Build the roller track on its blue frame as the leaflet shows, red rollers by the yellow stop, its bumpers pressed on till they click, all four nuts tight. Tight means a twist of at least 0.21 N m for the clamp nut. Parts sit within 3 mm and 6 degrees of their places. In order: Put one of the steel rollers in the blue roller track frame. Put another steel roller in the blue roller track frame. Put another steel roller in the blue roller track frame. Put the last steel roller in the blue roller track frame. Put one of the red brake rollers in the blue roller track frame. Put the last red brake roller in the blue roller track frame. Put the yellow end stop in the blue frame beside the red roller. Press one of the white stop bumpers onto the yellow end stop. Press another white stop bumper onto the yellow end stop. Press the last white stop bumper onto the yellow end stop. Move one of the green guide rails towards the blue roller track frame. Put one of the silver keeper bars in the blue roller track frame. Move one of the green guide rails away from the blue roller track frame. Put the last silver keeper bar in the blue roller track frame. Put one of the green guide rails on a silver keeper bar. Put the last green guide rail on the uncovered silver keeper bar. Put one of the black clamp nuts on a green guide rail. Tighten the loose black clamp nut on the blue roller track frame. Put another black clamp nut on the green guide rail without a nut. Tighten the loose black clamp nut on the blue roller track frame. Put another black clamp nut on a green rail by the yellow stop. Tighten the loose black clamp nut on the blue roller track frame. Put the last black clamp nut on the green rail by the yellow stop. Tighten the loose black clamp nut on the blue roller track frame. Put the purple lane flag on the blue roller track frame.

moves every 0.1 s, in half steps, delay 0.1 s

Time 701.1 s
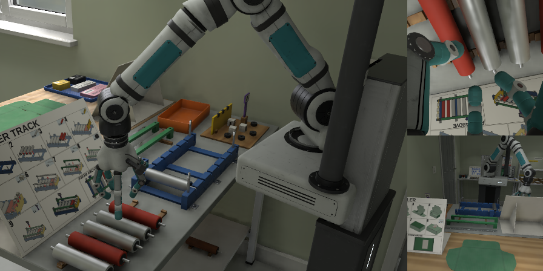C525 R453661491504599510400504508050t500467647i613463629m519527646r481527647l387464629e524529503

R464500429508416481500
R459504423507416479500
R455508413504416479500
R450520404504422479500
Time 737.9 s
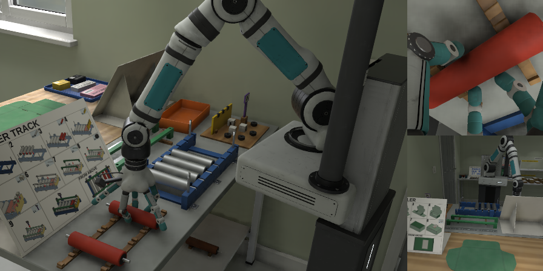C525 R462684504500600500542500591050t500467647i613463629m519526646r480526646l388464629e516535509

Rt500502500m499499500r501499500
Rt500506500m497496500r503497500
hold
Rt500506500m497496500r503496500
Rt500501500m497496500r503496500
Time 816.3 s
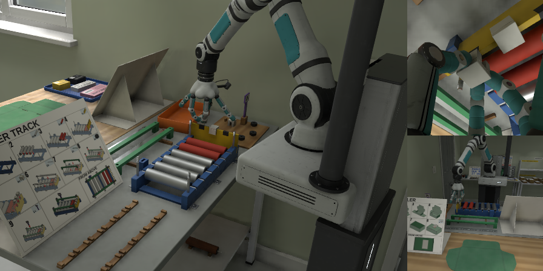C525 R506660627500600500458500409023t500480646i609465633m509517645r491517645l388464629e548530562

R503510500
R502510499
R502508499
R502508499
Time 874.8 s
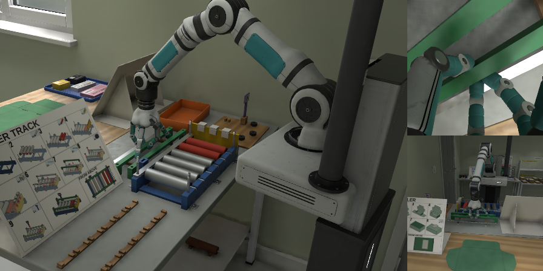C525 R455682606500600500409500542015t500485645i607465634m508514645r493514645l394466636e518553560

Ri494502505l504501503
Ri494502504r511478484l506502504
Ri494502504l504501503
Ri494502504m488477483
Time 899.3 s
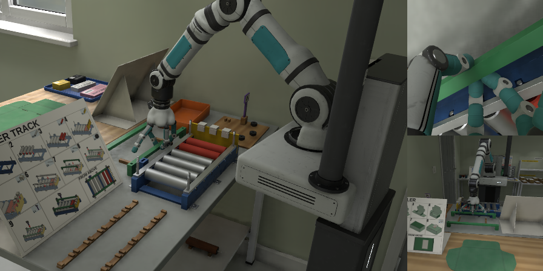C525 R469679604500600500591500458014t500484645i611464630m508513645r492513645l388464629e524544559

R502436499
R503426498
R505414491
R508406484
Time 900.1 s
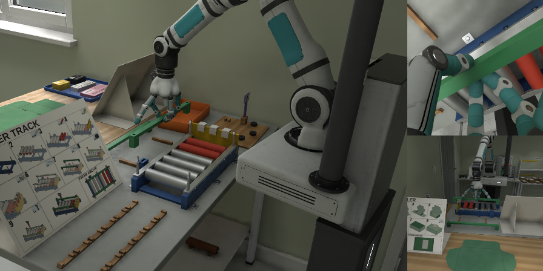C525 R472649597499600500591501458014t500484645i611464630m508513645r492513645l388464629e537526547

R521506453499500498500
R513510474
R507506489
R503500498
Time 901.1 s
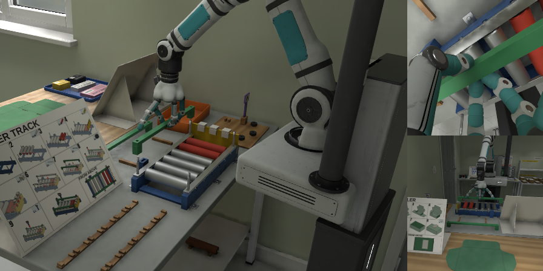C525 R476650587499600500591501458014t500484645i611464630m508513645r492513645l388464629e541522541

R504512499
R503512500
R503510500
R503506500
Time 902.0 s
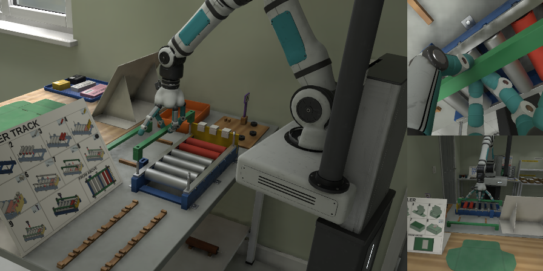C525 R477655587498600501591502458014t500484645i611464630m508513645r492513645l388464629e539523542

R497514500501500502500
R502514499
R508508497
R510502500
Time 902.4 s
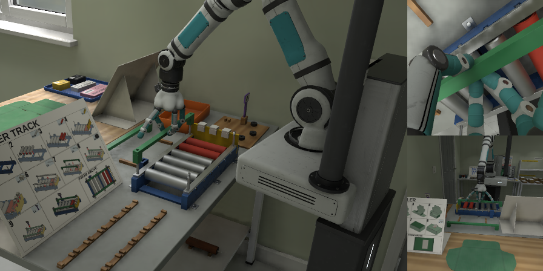C525 R476657586498600502591503458014t500484645i611464630m508513645r492513645l388464629e538524543

R507502502
R501504504
R497502502
R498500501
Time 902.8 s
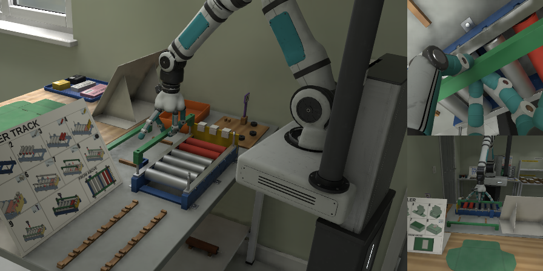C525 R477658587498600502591503458014t500484645i611464630m507513645r492513645l388464629e538524543

R502498499
hold
hold
R503498500
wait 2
R503508500
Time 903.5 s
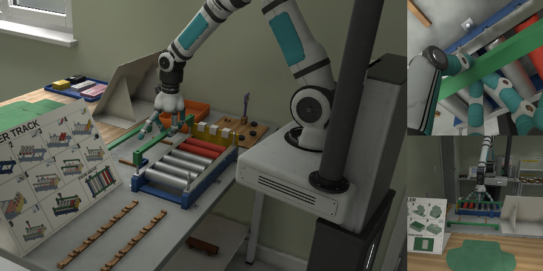C525 R476658587498600502591503458014t500484645i611464630m507513645r492513645l388464629e538525544

R503518500500500503500
R503528500
R504532499
R503530500
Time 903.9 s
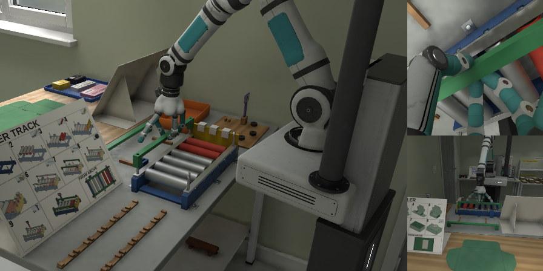C525 R476662587497600501591504458014t500484645i611464630m507513645r492513645l388464629e536526545

R503522500
R503512500
hold
hold
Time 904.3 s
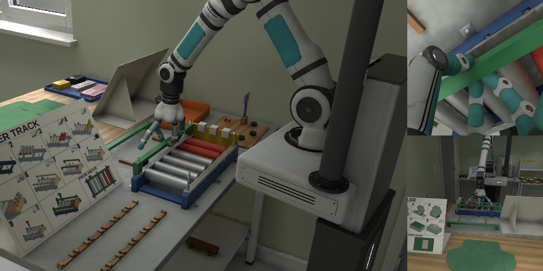C525 R476668587497600501591504458014t500484645i611464630m507513645r492513645l388464629e534528547

Rt500522485m491482487r508483488
Rt500508496m497493497r503494497
Rt500499500m501500500r499500500
Rr500501500
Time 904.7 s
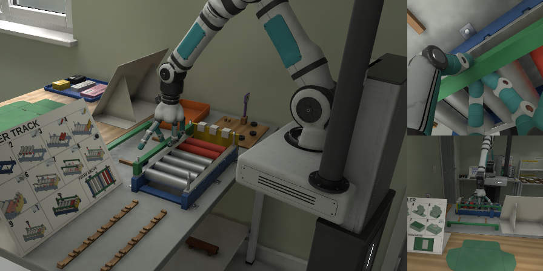C525 R476668587497600501591504458015t500483646i611464630m508513646r492513645l388464629e534528547

Rt500500499m501501499r499501499
R502498499t500500499r499501499
R502488499t500498499m502502500r498502500
R501474502t500495500m505506501r495505501
R497458505t500494501i501500500m505506501l499500500
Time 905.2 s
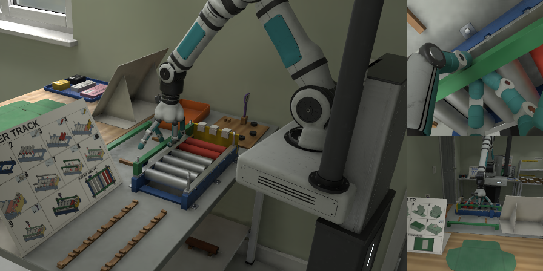C525 R476667586497600501591504458020t500481645i611464630m509515645r491515645l388464629e534528546

R486452514t500496501m504504501r496504501
R458460533r498502501
R430476553499500498500
R412490567m501500500
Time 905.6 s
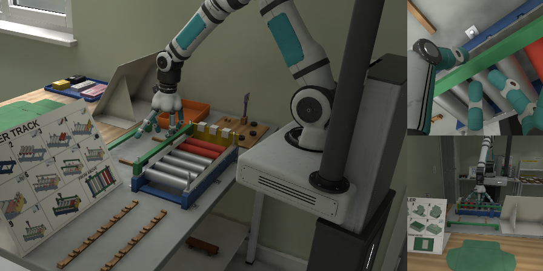C525 R472658590496600502591504458032t500476646i613464629m514520646r486520646l387463629e535527546

R408498570500500497500i500499500
R408504570500500497500
R409512569499500498500
R416528564
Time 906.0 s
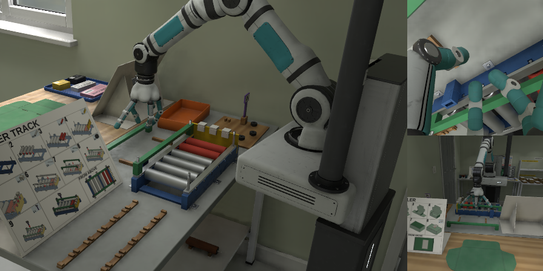C525 R452658604499600501591501458033t500475646i613463629m514520646r486520646l387463629e523541554

R425546557
R445558541500500500500r499500500
R469564525
R487554513
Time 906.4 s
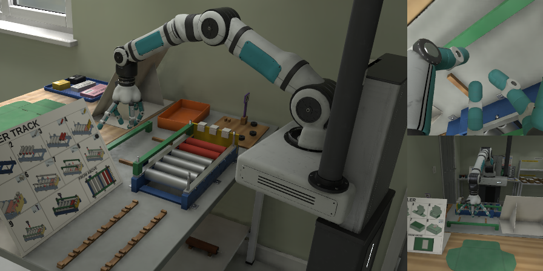C525 R437665615500600500591500458033t500475646i613463629m514520646r486520646l387463629e512564562

R497536505
R500516503
R500504500
hold
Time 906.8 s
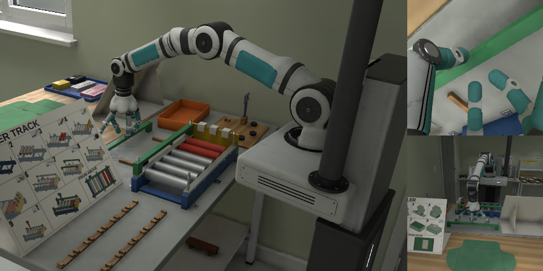C525 R433676618501600500591499458033t500475646i613463629m514520646r485520646l387463629e510572564

hold
hold
R504510499
R504520499
R503528500
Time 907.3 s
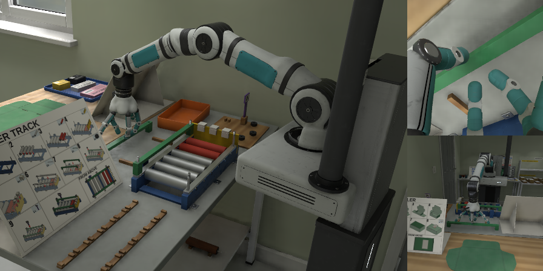C525 R433677617500600500591500458033t500475646i613463629m514520646r485520646l387463629e510572564

R501524502
R503514500
hold
hold
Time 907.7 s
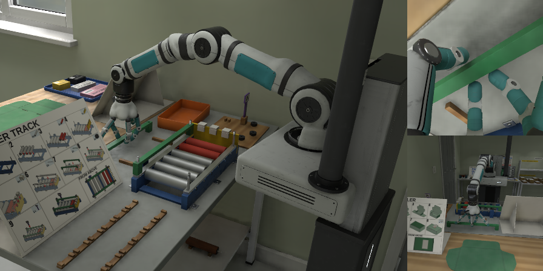C525 R433682617500600500591500458033t500475646i613463629m514520646r485520646l387463629e509576564

hold
Rt500503500m498498500r502498500
Rt500504500m497496500r503497500
Rt500504500r503497500
Rt500504500m497496500r503496500
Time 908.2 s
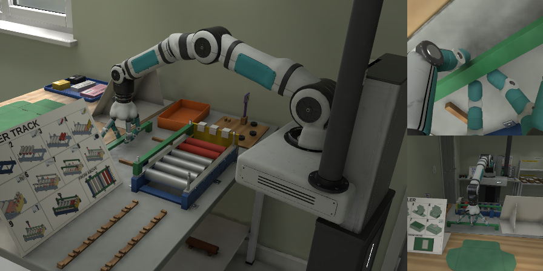C525 R433682617500600500591500458028t500478646i613463629m513518647r487518646l387463629e509576564

Rt500504500m497496500r502496500
Rt500504500m497496500r502496500
Rt500505500m497496500r503496500
Rt500499500m500499500r503496500
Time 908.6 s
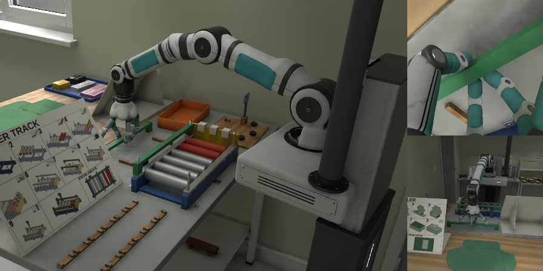C525 R433682617500600500591500458020t500482647i613463629m510514647r489515647l387463629e509576564

Rt500511494i499501501m494491494r506492495l502501502
Rt500523485i496502504m488482486r512484487l506502505
Rt500531476i494502505m483477480r515478480
Ri494502505m485478482r514479482l506502505
Rt500530478i494502505r512479483l506502505
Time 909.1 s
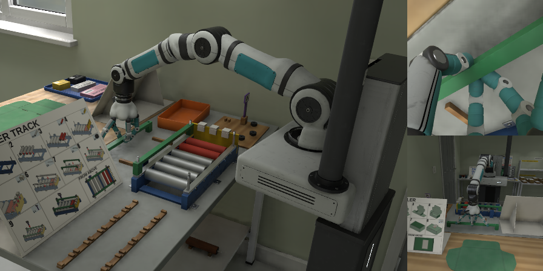C525 R433682617500600500591500458014t500484646i610464632m508512645r493512645l392465633e509576564

Ri505498495m487477482r512478483l495498495
Ri506498494l494498494
hold
hold
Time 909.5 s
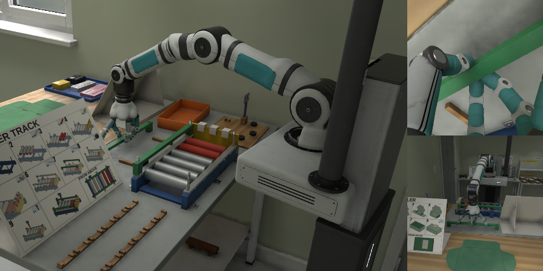C525 R433682617500600500591500458014t500484645i609464632m507513645r493513645l391465632e509576564

Rt500529479
hold
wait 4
R502486499
R502472499
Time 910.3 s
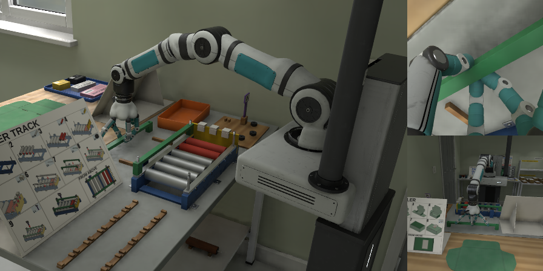C525 R433682617500600500591500458014t500484645i612463629m507513645r493513645l389464629e509576564

R503456500
R503444500
R508426497
R515414493
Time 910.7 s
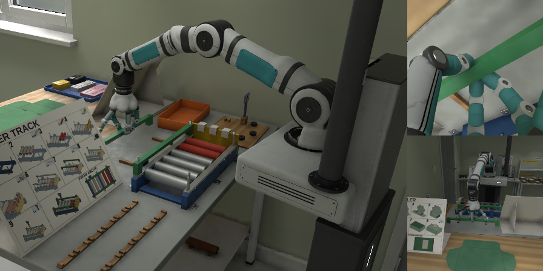C525 R433672617500600500591500458014t500484645i612463629m507513645r493513645l389464629e510571563

R529406488
R545408480
R565424469
R583444463
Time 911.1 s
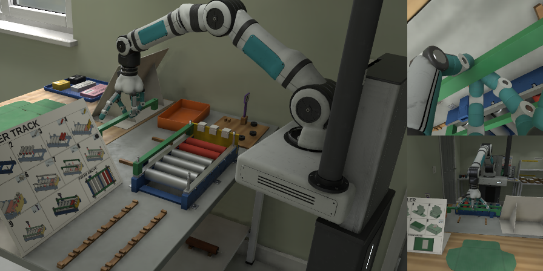C525 R440653614500600500591500458014t500484645i612463629m507513645r493513645l389464629e516554560

R592468458
R597484454
R597496452
R597496449
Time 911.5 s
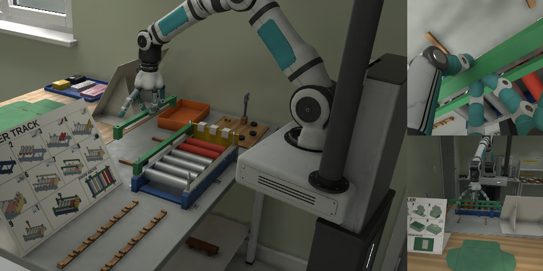C525 R457648606500600500591500458014t500484645i612463629m507513645r493513645l389464629e529535552

R596498447
R595498446
R592498443
R591496441
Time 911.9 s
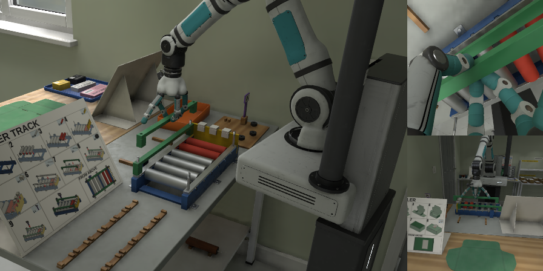C525 R480648594500600500591500458014t500484645i612463629m507513645r493513645l389464629e541523545

R589498438
R587498436
R587498436
R586498438
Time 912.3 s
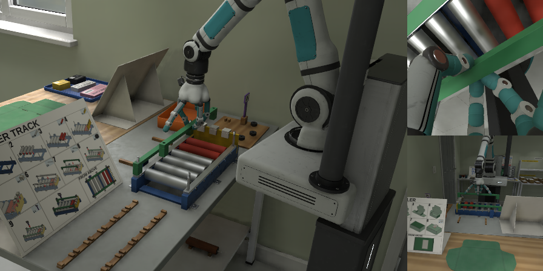C525 R499648580500600500591500458014t500484645i612463629m507513645r493513645l389464629e554515535

R581500441
R572502449
R550506463
R528510481
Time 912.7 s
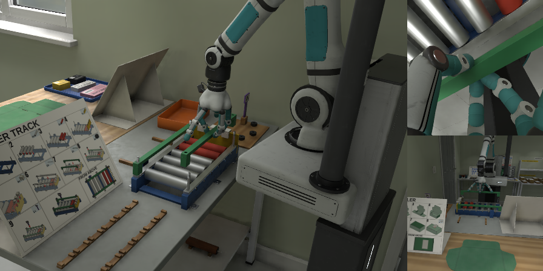C525 R514648570500600500591500458014t500484645i612463629m507513645r493513645l389464629e566510525

R512506493
hold
hold
hold
hold
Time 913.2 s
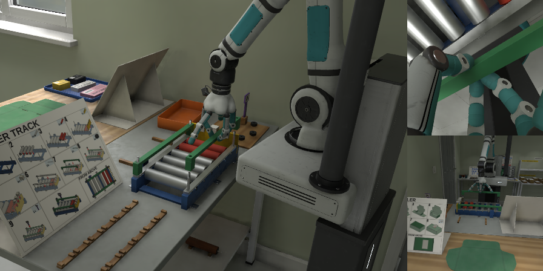C525 R518650567500600500591500458014t500484645i612463629m507513645r493513645l389464629e568510524

hold
hold
R501500502
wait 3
R500506500501500502500
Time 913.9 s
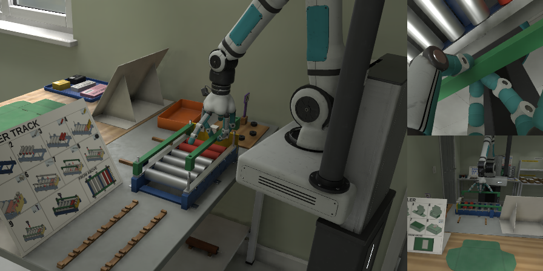C525 R517650567500600500591500458014t500484645i612463629m507513645r493513645l389464629e568510524

R498512501
R501514502501498502500
R501512502
R503512500500500500500
